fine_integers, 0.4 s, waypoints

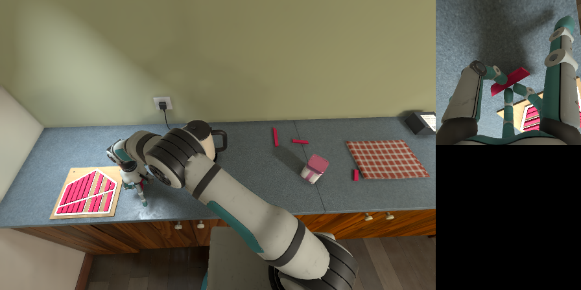R 405 564 39, -2 0 -100, -14 99 0, 17, tips 0 -17 133, 104 -34 136, 9 13 133, -9 13 133, -107 -35 134. Base. Camera 15 195 904, 59 3 -81, 6 -100 0
40499,56442,3866,2219,-31144,-34,1700,0,-1680,13281,10446,-3407,13647,945,1341,13278,-929,1339,13255,-10734,-3468,13425,0,0,0

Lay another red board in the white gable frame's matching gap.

40499,56442,3866,2131,-31135,-34,1370,0,-1546,13198,10861,-3548,13227,915,1183,13216,-899,1179,13217,-11090,-3639,13089,-218,2094,0
